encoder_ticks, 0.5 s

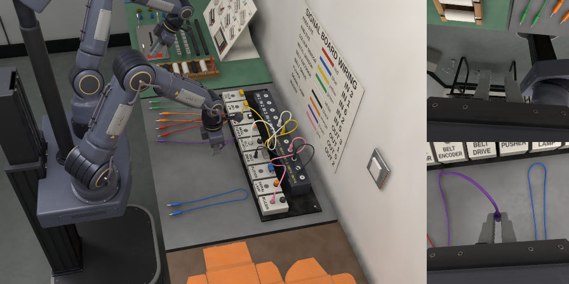R joints -42 41 -31 101 -4 42 20, 478 -86 135, 12 -1 -99, -2 -100 1, 10. L joints 13 22 -10 92 -25 93 -12, 320 403 217, -56 0 -83, 1 -100 0, 22. Torso joints 522. Base. Camera 213 -1123 1328, 16 66 -73, 98 -21 3
1573,2511,1700,3196,2008,2525,2275,10,2196,2295,1932,3093,1763,3112,1908,22,522,0,0,2048

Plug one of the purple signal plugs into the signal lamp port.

1657,2517,1649,3233,1953,2211,2230,0,2196,2295,1932,3094,1763,3112,1908,22,522,0,0,2048
